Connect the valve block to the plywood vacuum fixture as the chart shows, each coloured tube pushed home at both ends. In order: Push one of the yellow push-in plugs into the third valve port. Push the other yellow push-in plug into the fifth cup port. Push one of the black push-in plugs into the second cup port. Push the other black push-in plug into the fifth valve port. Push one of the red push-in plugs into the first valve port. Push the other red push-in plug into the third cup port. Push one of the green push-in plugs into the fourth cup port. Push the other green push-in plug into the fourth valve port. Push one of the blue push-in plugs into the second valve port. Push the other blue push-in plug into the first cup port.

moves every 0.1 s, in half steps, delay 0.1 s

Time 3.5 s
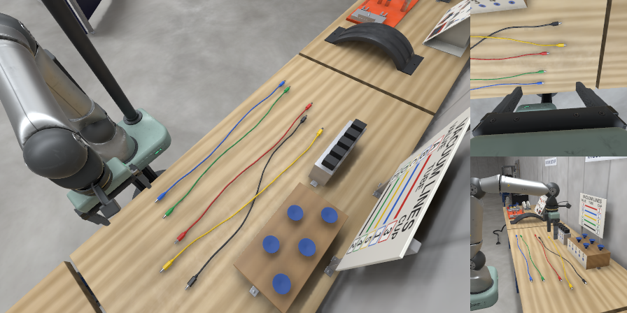C559 R427628295500600500434500425110e371565366

hold
B500503500
B500511500
B500523500
B500534500
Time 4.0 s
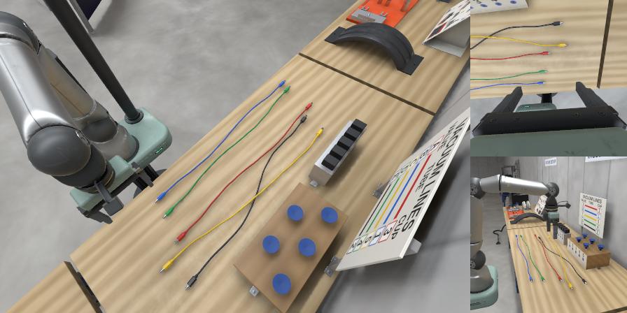C559 R429628298500600500434500425110e372565368

B500543500
B500551500
B500557500
B500562500
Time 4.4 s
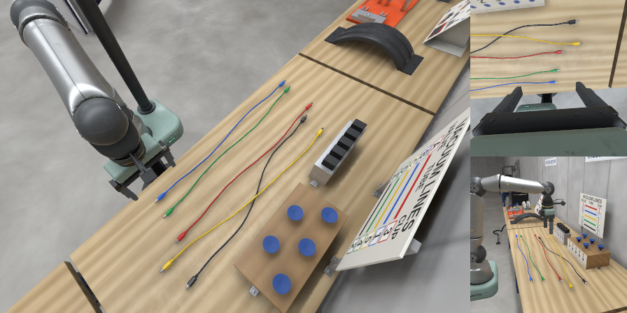C559 R442628313500600500434500425110e384565381

B500564500
B500564500
B500563500
B500560500
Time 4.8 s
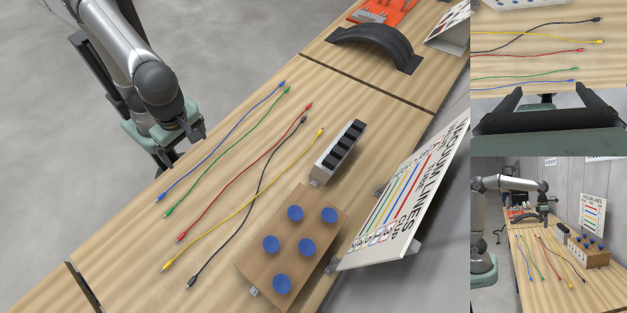C559 R461628334500600500434500425110e403565403

B500554500
B500546500
B499538500
B499528501
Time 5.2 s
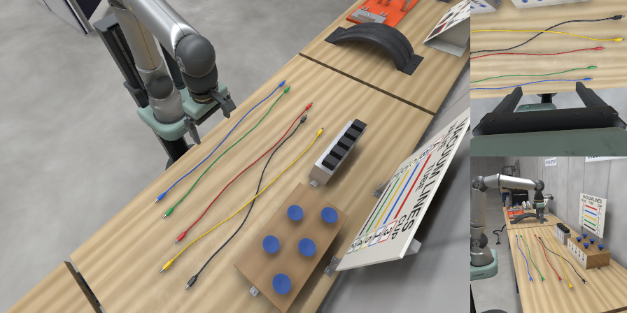C559 R478628353500600500434500425110e421565424

B501517501
B501507500
hold
hold
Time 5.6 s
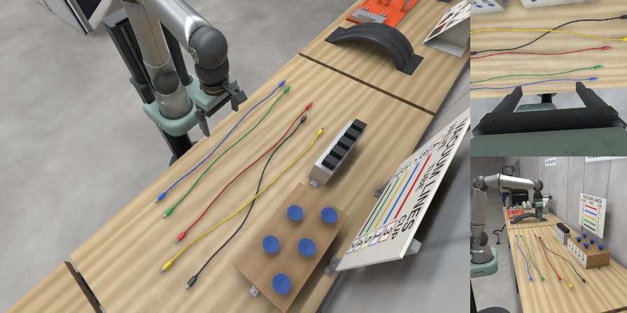C559 R481628357500600500434500425110e425565427

hold
hold
hold
hold
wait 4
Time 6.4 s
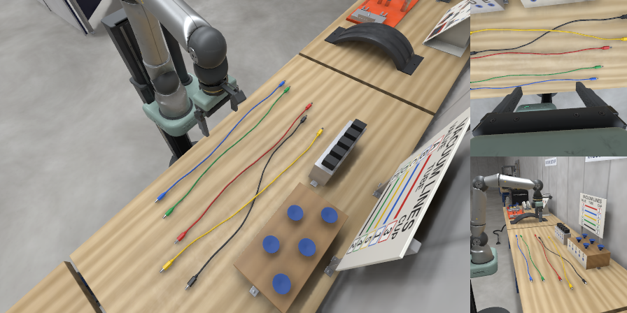C559 R481628357500600500434500425110e424565427

R506504501500498500500
R513508506499494498460
R532520513498484497460
R551532520497474495460
R567544524496468493464
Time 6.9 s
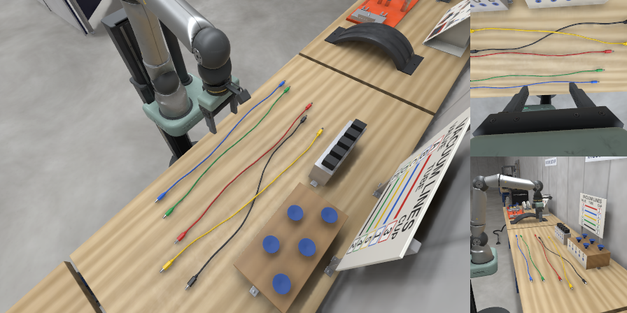C559 R486631359502600499441500419059e426565427

R575546528496464493500
R577548532496464493500
R577548532496464490500
R576548530496462490500
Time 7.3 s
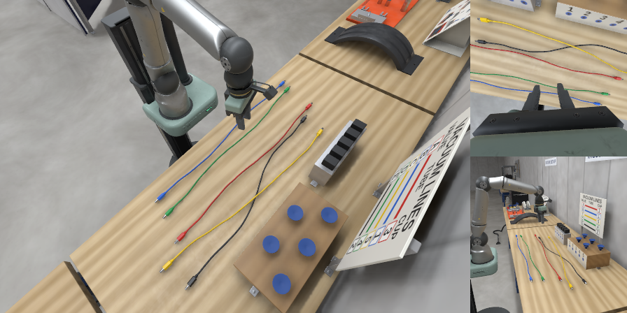C559 R500640364506600497462500408034e429566425

R576548530497462492500
R579548531499464491500
R577546532500464488500
R575546533500462488500
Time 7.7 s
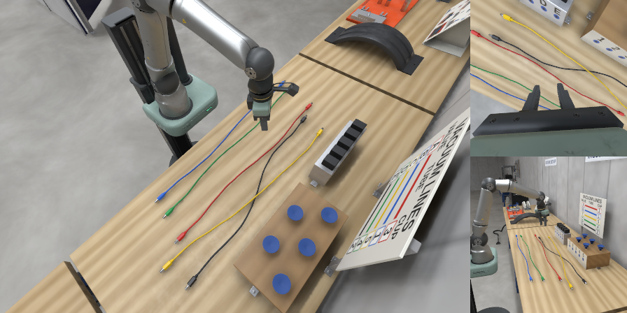C559 R517651371514599499489500401034e437568420

R577548532501462490500
R578548533502464492500
R577548532501464490500
R575546533501464490500
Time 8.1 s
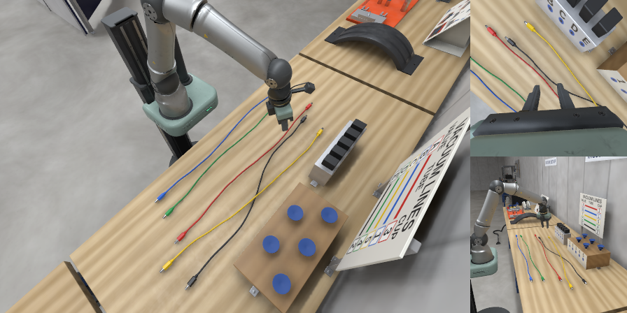C559 R535662379520598504518501402034e446573413

R575546533504464491500
R576548535504462491500
R574548534504462491500
R575548536505464492500
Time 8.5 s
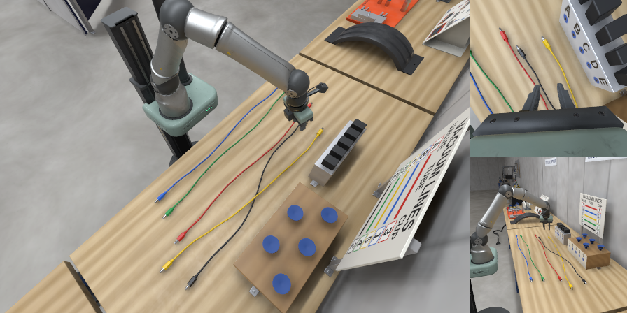C559 R551672386524596513546500411034e458581405

R574548534505464492500
R571546531505466492500
R567544531506468494500
R558540527506472494500
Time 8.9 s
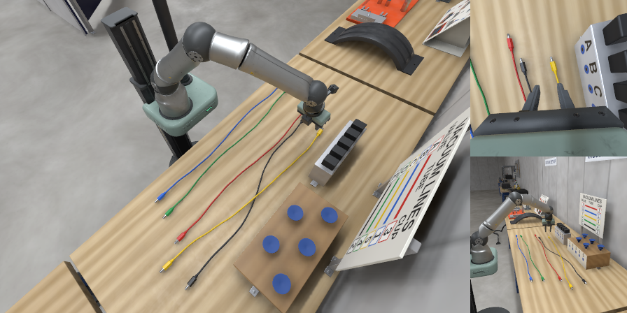C559 R568683394524594523569500427034e471595398

R544534522504478495500
R529520512502488496500
R516510506502494499500
hold
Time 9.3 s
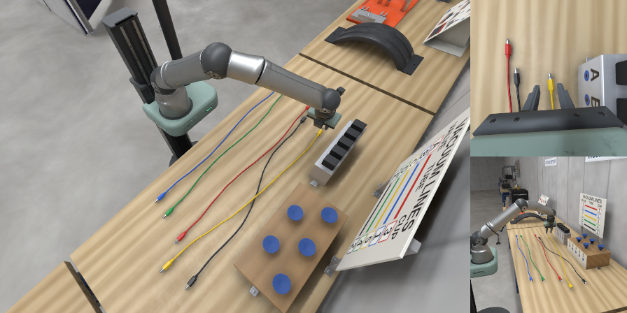C559 R578690399522593530580500440034e480606395

R501502502
hold
hold
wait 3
R499516498
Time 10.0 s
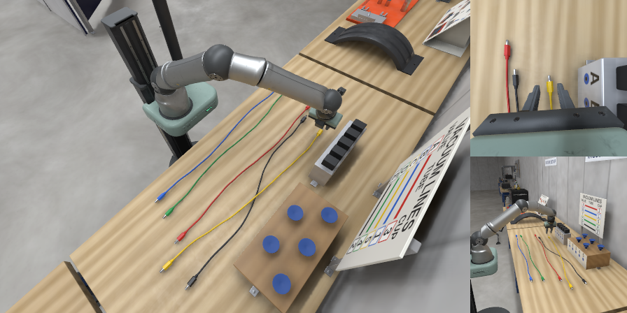C559 R579691399522593531580500441034e481607395

R501532497
R501548497498502501500
R501552497
R502540499
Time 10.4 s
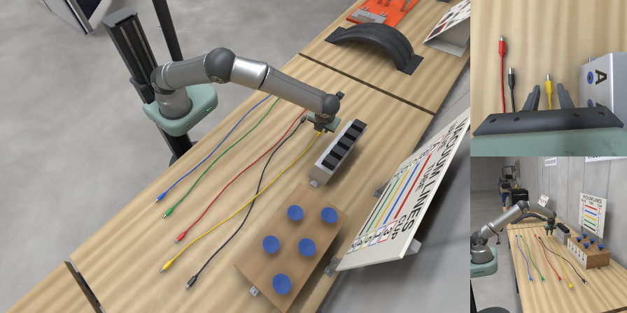C559 R579697399522593530580500440034e482610394

R500524500
R500510500
hold
hold
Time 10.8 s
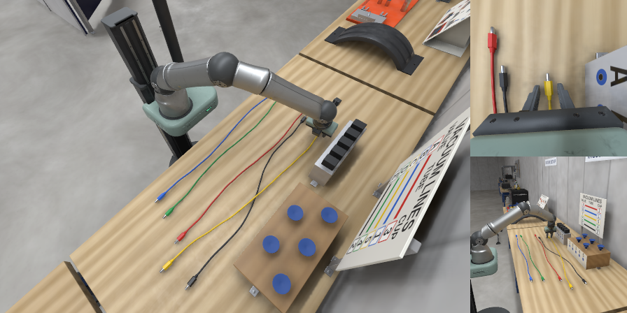C559 R579703399522593530580500440034e484612394

R498500501500500500466
hold
hold
hold
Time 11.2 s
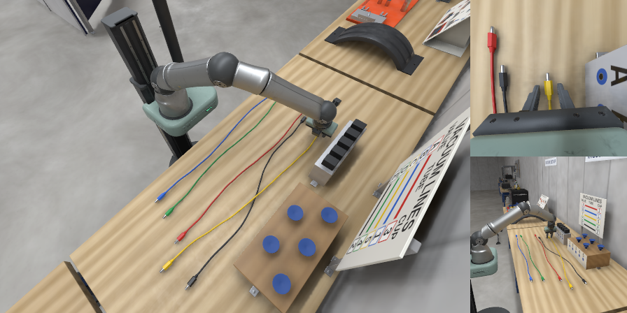C559 R579703399522593530580500440034e484612393

hold
hold
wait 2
R500484500500504500500
R501468497500508500500
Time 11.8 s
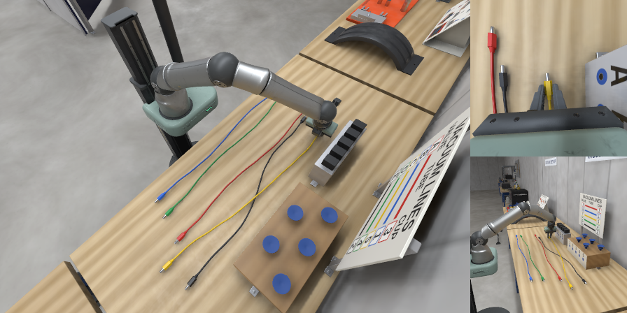C559 R579703399522593530580500440016e484612393

R497464495499518498500
R497468495500528500500
R496470493500534500500
R497474492500536500500
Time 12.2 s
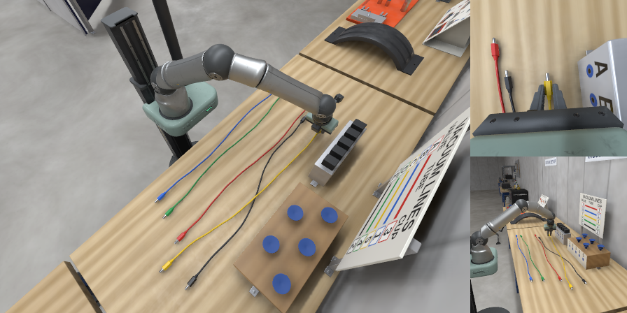C559 R578696398526593526571500430016e481606396

R495476492500538500500
R495476492500538500500
R495476492500538500500
R494478490500538500500
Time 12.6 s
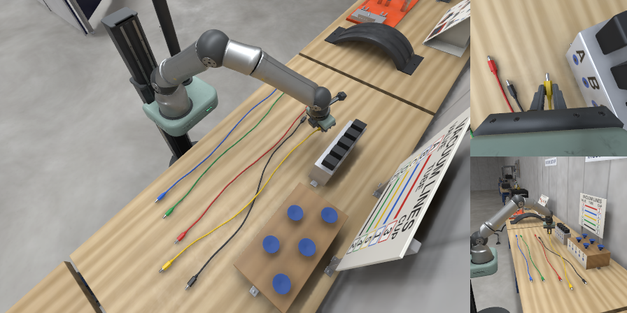C559 R577691396533593518548500412016e477598401

R494480490498538501500
R491482489498538501500
R488488489500538500500
R483494485500538500500
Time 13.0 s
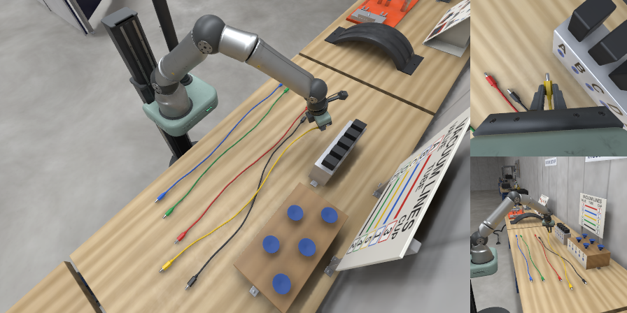C559 R576686394537593507520499402016e475592408

R483498480500536500500
R481500481500536500500
R481500481500538500500
R484502482498538501500
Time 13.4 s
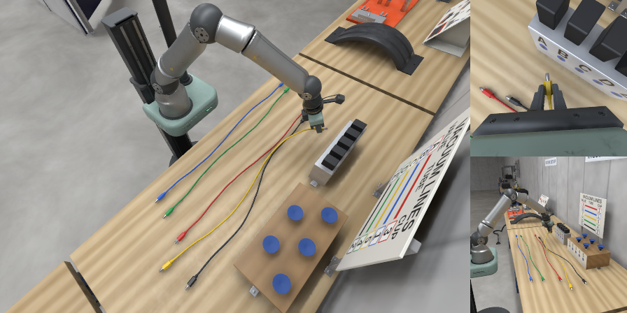C559 R572686390537593497491500400016e473588414

R489506479498538501500
R498510478500538500500
R502516477500538500500
R507518477500538500500
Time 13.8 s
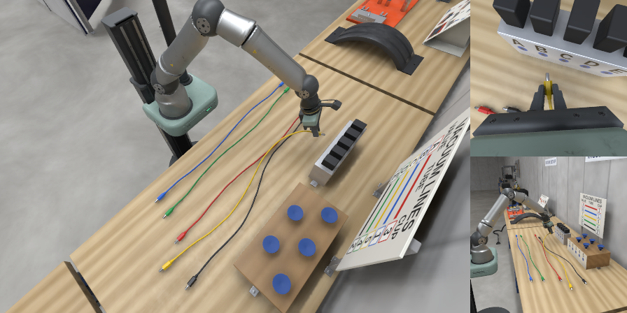C559 R569687385535593486462500407016e475588421

R509518477500536500500
R509516477500532500500
R510512482500522500500
R509506485498512501500
